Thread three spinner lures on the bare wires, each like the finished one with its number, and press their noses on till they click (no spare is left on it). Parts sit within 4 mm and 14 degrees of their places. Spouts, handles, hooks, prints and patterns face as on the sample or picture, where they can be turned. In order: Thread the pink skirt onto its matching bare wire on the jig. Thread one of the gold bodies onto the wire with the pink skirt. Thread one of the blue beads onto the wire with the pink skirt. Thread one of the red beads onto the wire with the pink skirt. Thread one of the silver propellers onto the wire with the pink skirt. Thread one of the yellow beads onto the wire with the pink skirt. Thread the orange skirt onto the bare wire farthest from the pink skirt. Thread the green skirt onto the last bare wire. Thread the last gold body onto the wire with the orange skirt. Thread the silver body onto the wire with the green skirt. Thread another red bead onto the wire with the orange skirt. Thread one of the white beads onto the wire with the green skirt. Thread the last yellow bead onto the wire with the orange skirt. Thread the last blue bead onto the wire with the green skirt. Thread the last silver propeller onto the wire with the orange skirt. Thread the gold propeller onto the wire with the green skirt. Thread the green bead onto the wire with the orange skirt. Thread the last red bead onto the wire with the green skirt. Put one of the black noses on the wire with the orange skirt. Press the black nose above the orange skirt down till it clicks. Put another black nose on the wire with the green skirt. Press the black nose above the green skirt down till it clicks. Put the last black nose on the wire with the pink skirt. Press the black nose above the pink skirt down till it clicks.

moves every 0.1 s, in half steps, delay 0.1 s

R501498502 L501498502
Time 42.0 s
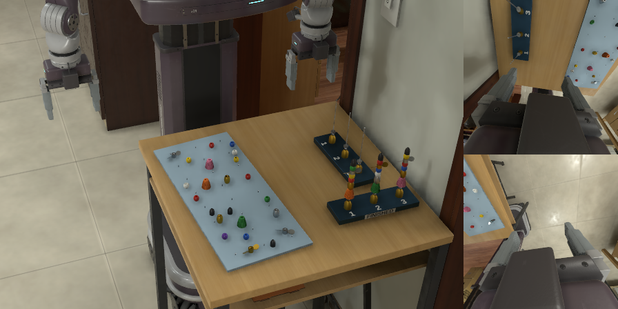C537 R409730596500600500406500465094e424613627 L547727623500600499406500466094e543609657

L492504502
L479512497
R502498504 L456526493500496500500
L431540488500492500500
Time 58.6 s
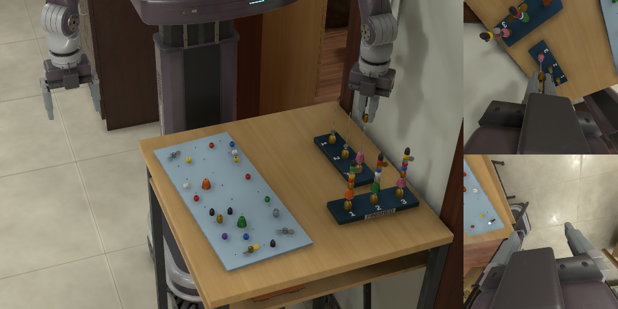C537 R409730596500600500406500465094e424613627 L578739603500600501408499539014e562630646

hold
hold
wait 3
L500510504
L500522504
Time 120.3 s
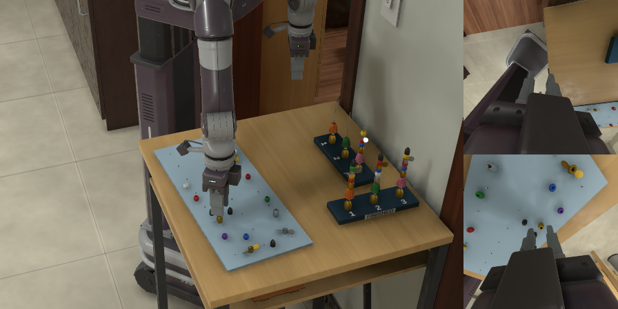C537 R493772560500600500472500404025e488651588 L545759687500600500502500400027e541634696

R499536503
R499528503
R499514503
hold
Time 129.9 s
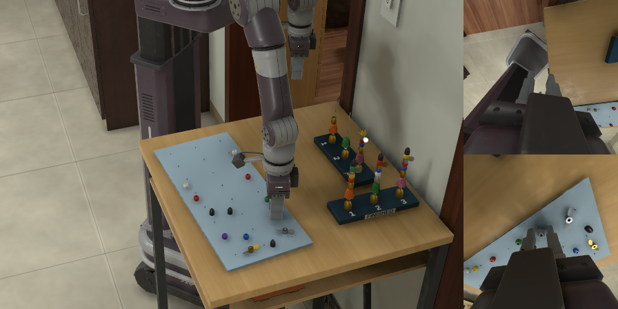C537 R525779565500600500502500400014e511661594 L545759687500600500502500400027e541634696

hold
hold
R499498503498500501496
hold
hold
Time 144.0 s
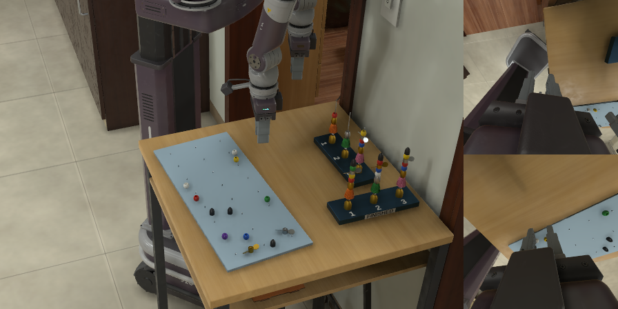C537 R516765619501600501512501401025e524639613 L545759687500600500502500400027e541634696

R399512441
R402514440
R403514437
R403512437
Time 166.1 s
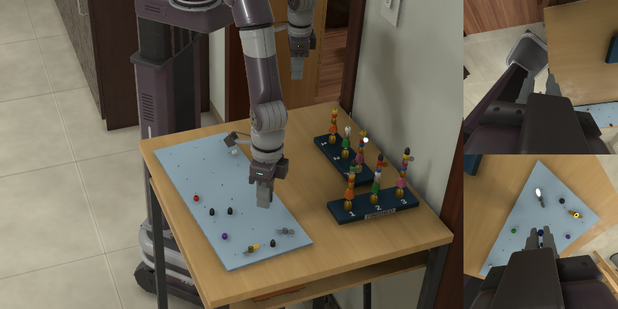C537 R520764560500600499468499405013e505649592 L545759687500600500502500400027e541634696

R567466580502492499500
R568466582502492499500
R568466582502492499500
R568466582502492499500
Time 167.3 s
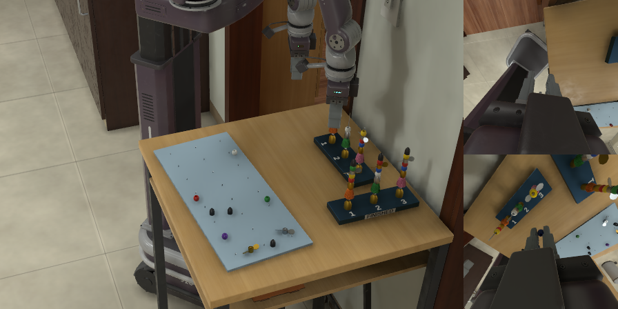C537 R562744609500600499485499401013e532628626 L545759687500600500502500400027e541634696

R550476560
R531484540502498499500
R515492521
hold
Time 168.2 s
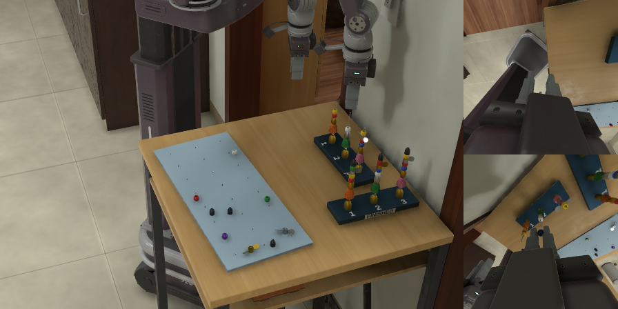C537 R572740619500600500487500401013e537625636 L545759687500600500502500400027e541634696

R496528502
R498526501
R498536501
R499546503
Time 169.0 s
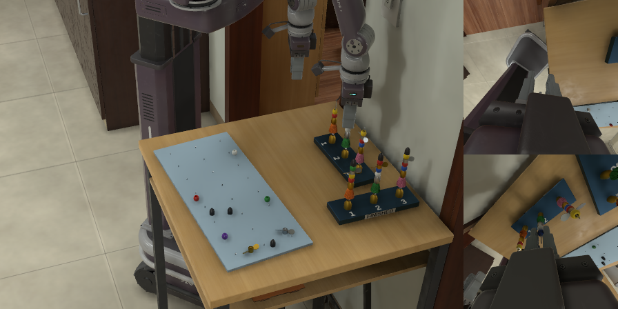C537 R571755619500600500487500401017e541637633 L545759687500600500502500400027e541634696

hold
hold
hold
R499484503
R498464501
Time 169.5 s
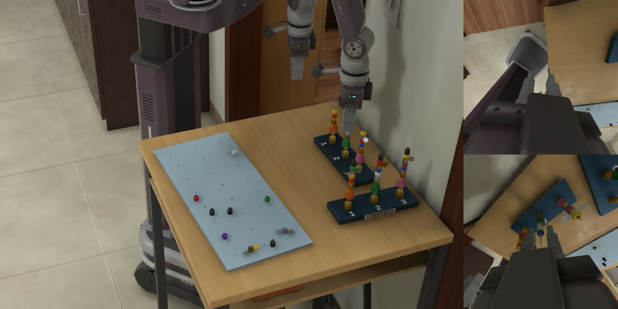C537 R571756619500600500487500401026e541637633 L545759687500600500502500400027e541634696

R496436497
R493420490
R484432477
R473458460
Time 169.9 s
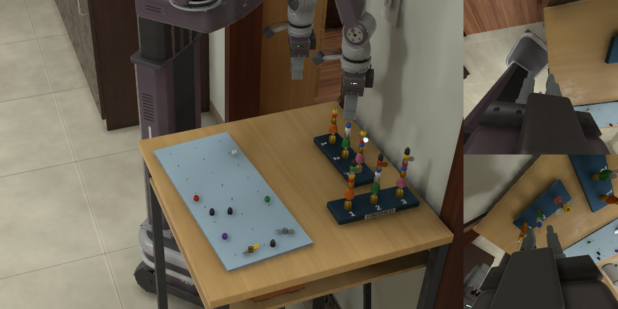C537 R571744618500600500487500401026e538629634 L545759687500600500502500400027e541634696

R462488438
R451512421
R446526415498502501500
R446532415498502501497
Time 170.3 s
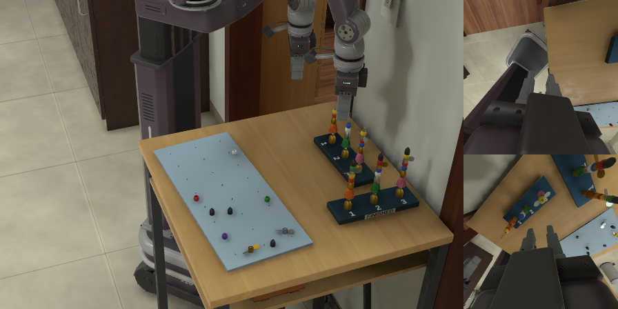C537 R563741606500600501487501401026e532626627 L545759687500600500502500400027e541634696

R447536417
R446540420
R446542420
R449544421
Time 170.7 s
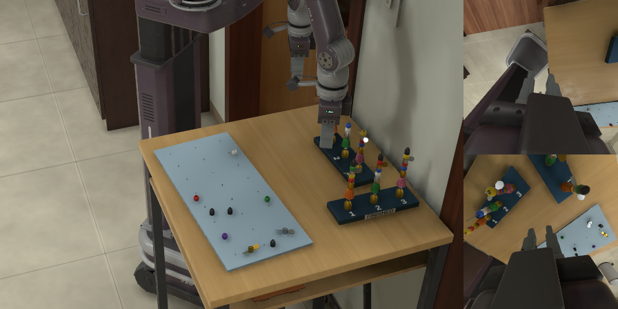C537 R551749587500600501486501401023e525635611 L545759687500600500502500400027e541634696

R449546421
R450548422
R450548424497502499500
R450548424
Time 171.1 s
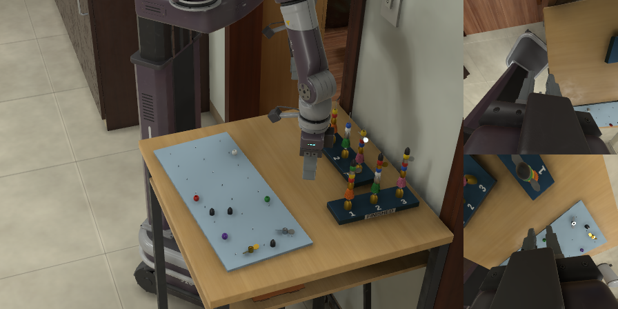C537 R542758572500600501486501401023e520644603 L545759687500600500502500400027e541634696

R450548424
R453546430
R465534448
R478520466
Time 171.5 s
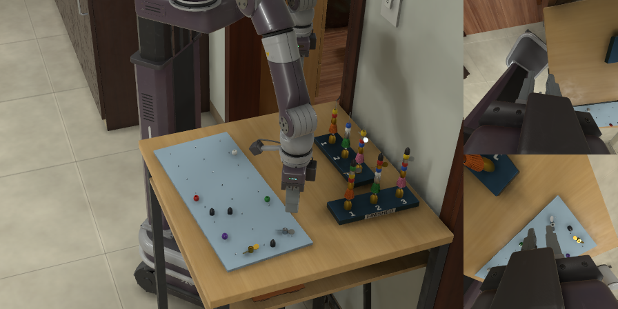C537 R532768556501600501485501401023e512657594 L545759687500600500502500400027e541634696

R490508485
hold
hold
hold
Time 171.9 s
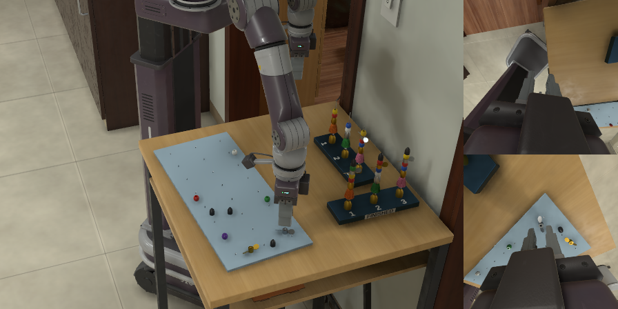C537 R529771551500600500485500401023e510662592 L545759687500600500502500400027e541634696

R498516501
R498534501
R499538503
R501528502
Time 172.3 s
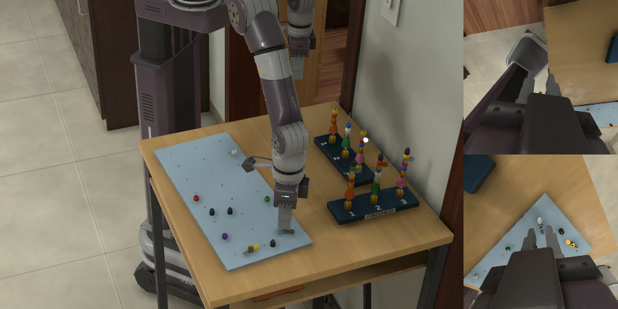C537 R529775551500600500485500401023e510666592 L545759687500600500502500400027e541634696

R501514502
hold
hold
R497498504500500500486
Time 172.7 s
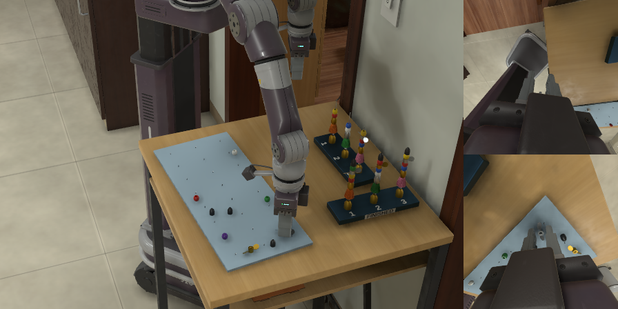C537 R530779551500600500485500401023e510670592 L545759687500600500502500400027e541634696

hold
R499498503
hold
hold
hold
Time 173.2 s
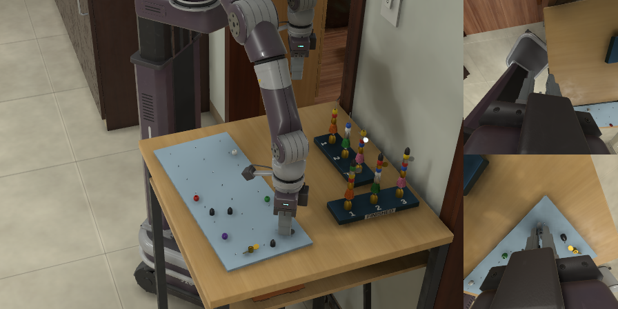C537 R529779551500600500485500401011e510670592 L545759687500600500502500400027e541634696

hold
R499496503498500501497
hold
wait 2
R500482504
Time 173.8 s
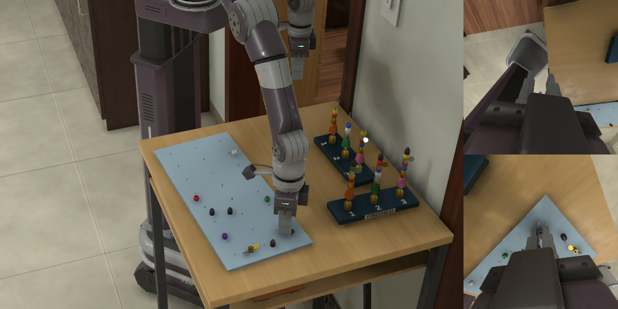C537 R529779551500600500485500401011e510670592 L545759687500600500502500400027e541634696

R502464508
R511442526500502500500
R520430548502506499500
R529434571500516500500
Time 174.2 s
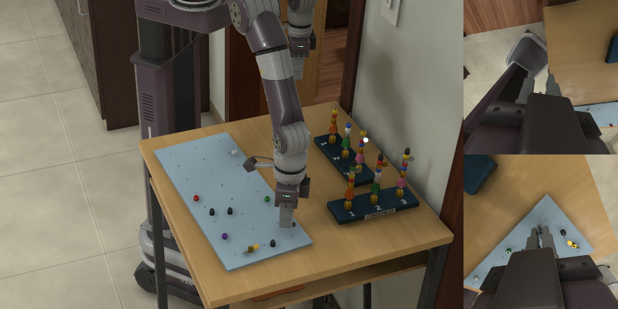C537 R530773553500600499484499401011e511662593 L545759686500600500502500400027e541634696

R534446586501528502500
R538454593503534501500
R538458593502536499500
R537460591502536499500
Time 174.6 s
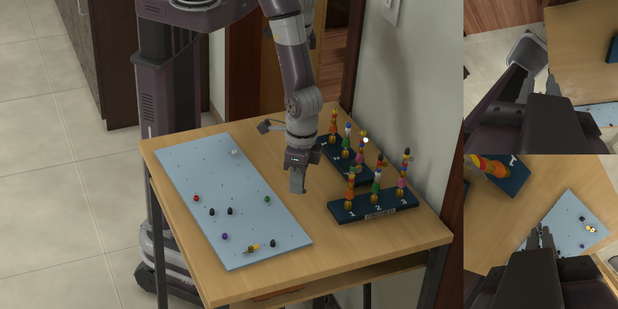C537 R537761569500600499468499405011e517646601 L545759687500600500502500400027e541634696

R535460592502538499500
R538460593502538499500
R538460593502538499500
R538460593503538501500
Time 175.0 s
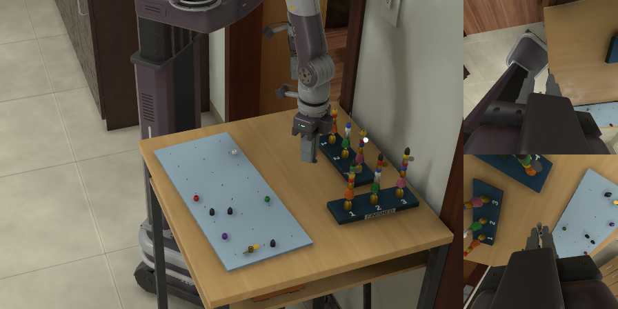C537 R546752590500600499441499419011e525632615 L545759687500600500502500400027e541634696

R538460593503538501500
R538460593502538499500
R538460593502538499500
R539460595502538499500
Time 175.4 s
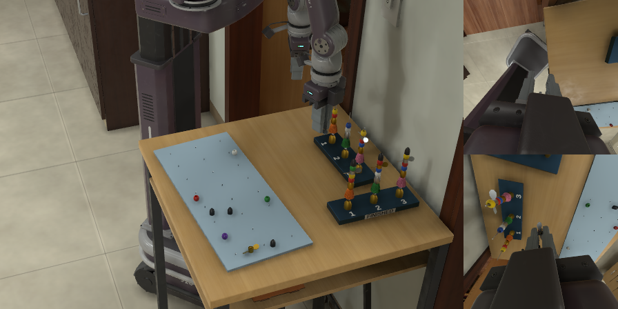C537 R553745606500600499423499436011e529626625 L545759687500600500502500400027e541634696

R539460595502536499500
R538460593502530499500
R535464588502524499500
R528472569502514499500
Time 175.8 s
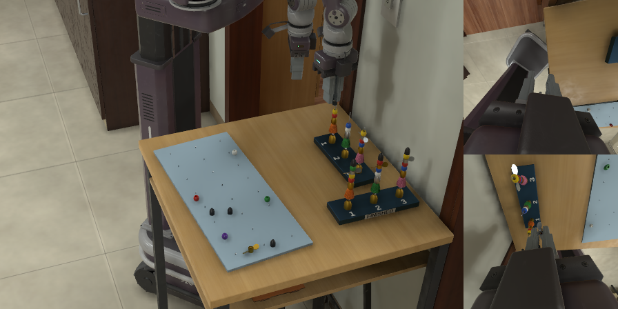C537 R561737625500600499410499457011e531619639 L545759687500600500502500400027e541634696

R517480547
R508490525
R502496508
hold
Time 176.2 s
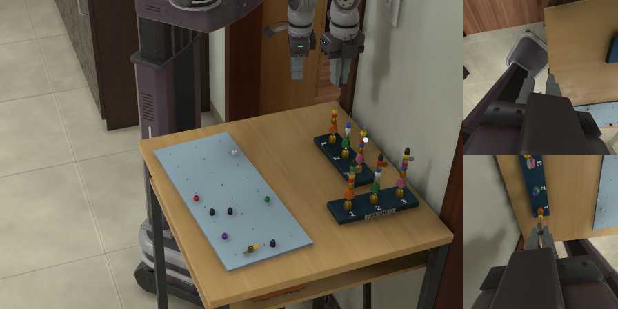C537 R565733635500600499407500462011e532616646 L545759687500600500502500400027e541634696

hold
R499512503
R499528503
R499540503
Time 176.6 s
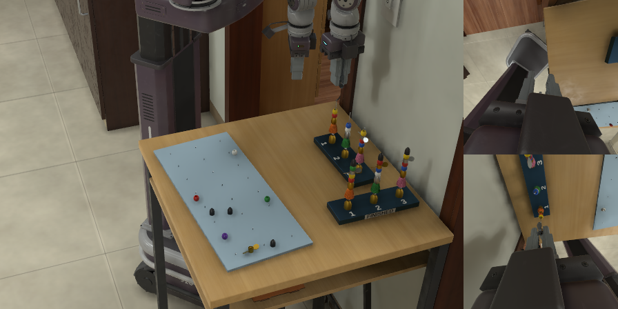C537 R565734635500600500407500462011e533617646 L545759687500600500502500400027e541634696

R498544501
R496536502
R496526502
R499528503
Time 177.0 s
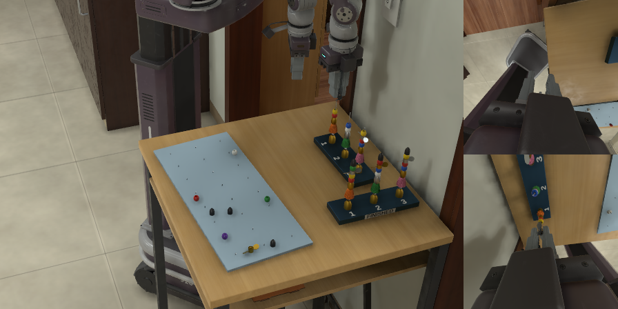C537 R565743635500600500407500462011e536624644 L545759687500600500502500400027e541634696

R499536503
R498534501
R498526501500500500515
R496514502
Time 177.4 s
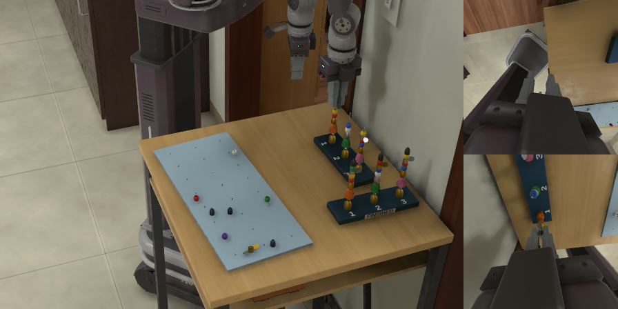C537 R565750635500600500407500462011e539629644 L545759687500600500502500400027e541634696

hold
hold
hold
hold
R500480500
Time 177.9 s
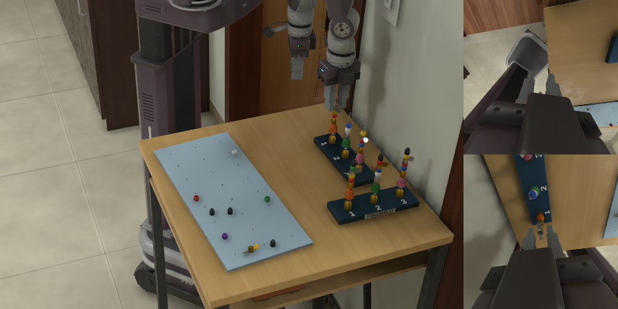C537 R565752635500600500407500462026e540631643 L545759687500600500502500400027e541634696

R498460496
R488436481500502500500
R476424461500504500500
R459436433500512500500
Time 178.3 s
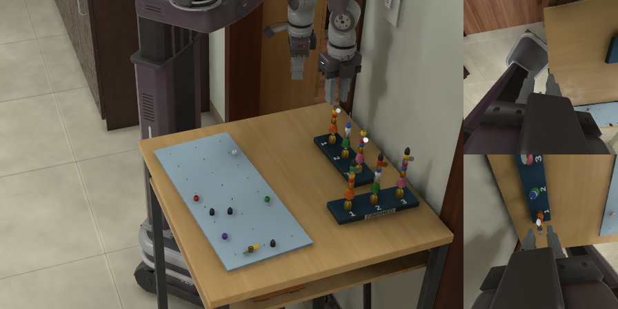C537 R564744634500600500407500463026e537625643 L545759687500600500502500400027e541634696

R450460413501520502500
R447476404501530502500
R447486404498536501500
R445494405498540501500
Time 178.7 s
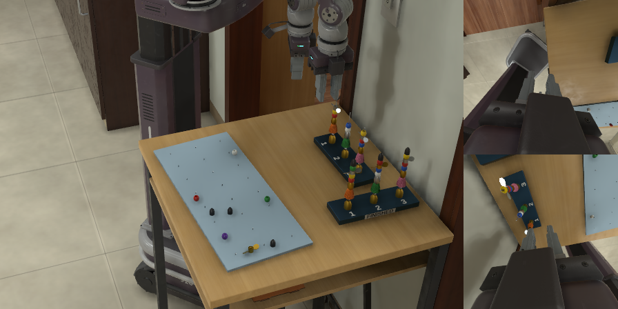C537 R555735617500600501403501475026e527617634 L545759687500600500502500400027e541634696

R444502407498540501500
R444512407498540501500
R445522409499540503497
R448532410499540503500
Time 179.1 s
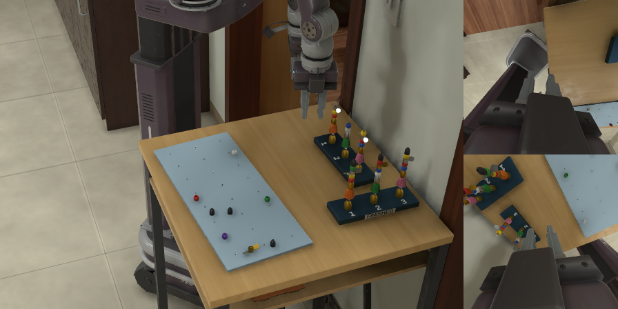C537 R543736595501600501400500507026e518620618 L545759687500600500502500400027e541634696

R449538412498540501500
R448542414498540501500
R449544416498540501500
R449544416496540502500
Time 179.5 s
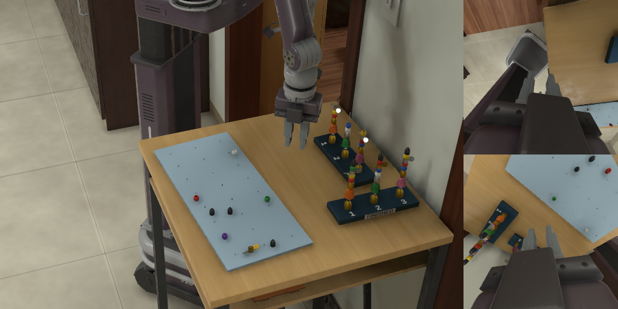C537 R534743579500600502405500532023e514627608 L545759687500600500502500400027e541634696

R450544415496540500500
R449544416497540499500
R450544415498540501500
R449546416498540501500
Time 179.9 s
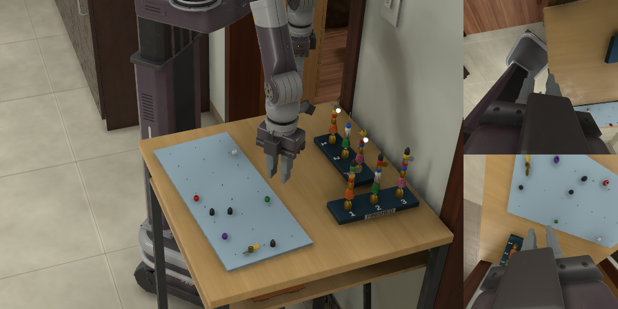C537 R523753559500600501420499560023e505643595 L545759687500600500502500400027e541634696

R450548418498538501500e466576455
R451554421497532499500e467584456
R457558428497524499500
R469554453498514501500
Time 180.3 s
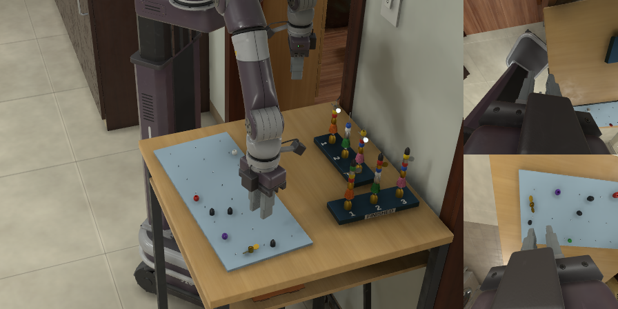C537 R514762543500600501436499577023e500655588 L545759686500600500502500400027e541634696

R484540477
R493524495
R497508499
hold
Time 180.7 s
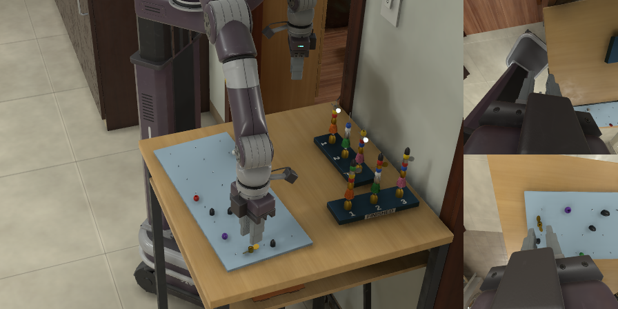C537 R510771536500600501441499581023e497668586 L545759686500600500502500400027e541634696

hold
R499508503
R501518502
R501530502
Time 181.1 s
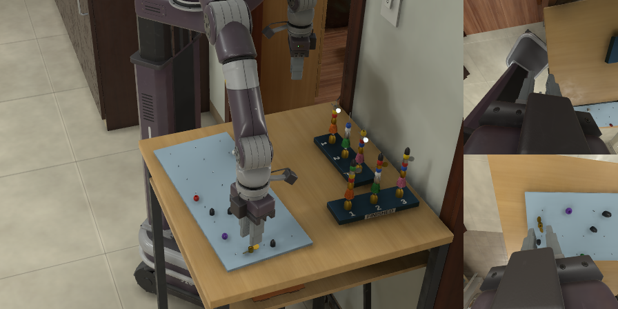C537 R510772536500600501441499581023e497669586 L545759687500600500502500400027e541634696

R499534503
R499528503
R498516501497500499500
hold
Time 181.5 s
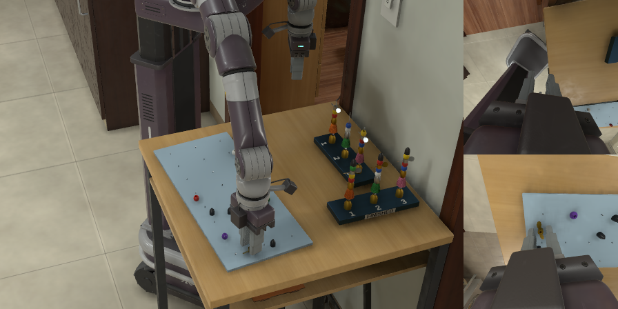C537 R510779536500600501441499581023e497678587 L545759687500600500502500400027e541634696

hold
R499498503
R499498503500500500486
hold
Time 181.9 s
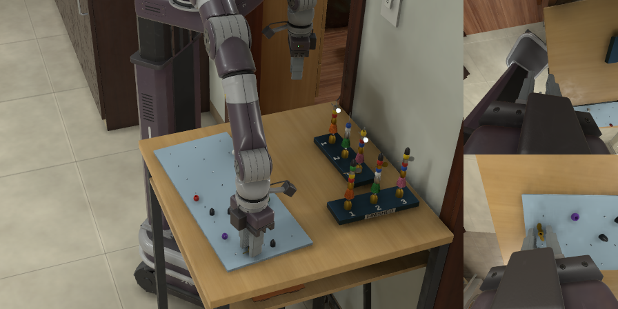C537 R510780536500600500441500581023e497678587 L545759687500600500502500400027e541634696

hold
hold
hold
R499496503500500500497
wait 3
R503482505
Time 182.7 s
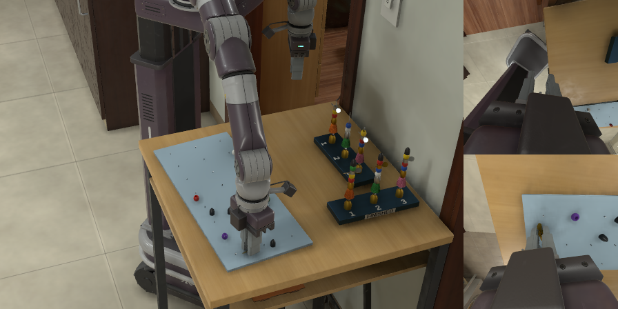C537 R510780536500600500441500581011e497678587 L545759687500600500502500400027e541634696

R505464509
R517442525500498500500
R531430545500494500500
R545436562500484500500
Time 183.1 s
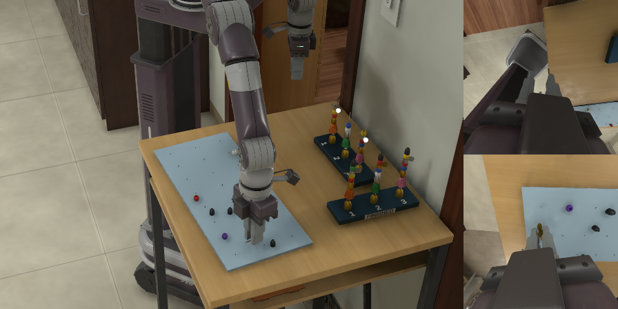C537 R512772539500600500440500580011e498669586 L545759686500600500502500400027e541634696

R551450575500472500500
R555462578500466500500
R553466574503464501500
R549468571503462501500
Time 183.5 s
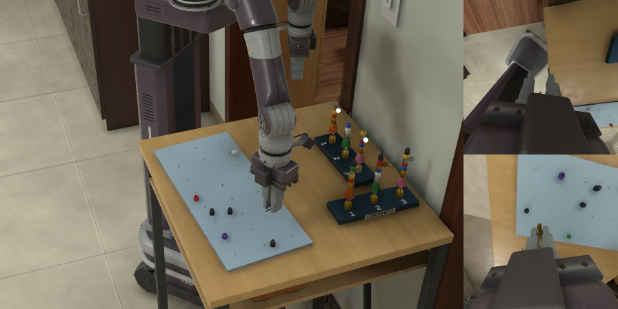C537 R524761555500600499423500564011e508649593 L545759687500600500502500400027e541634696

R549468571502460499500
R550468573502462499500
R552468572502462499500
R552468572500462500500
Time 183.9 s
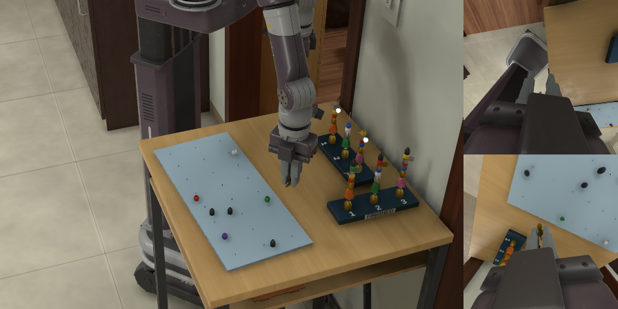C537 R534756568500600500410500544011e514641599 L545759687500600500502500400027e541634696

R552468572500462500500
R550468573503462501500
R549468571503462501500
R552468572502462499500
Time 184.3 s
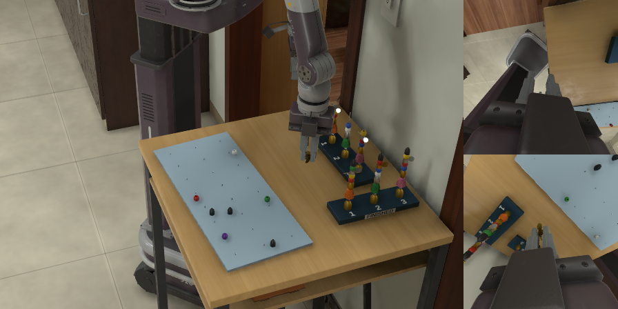C537 R544750582500600500402500518011e521634608 L545759687500600500502500400027e541634696

R552468572502462499500
R552468572500460500500
R550468573500460500500
R552468572502462499500
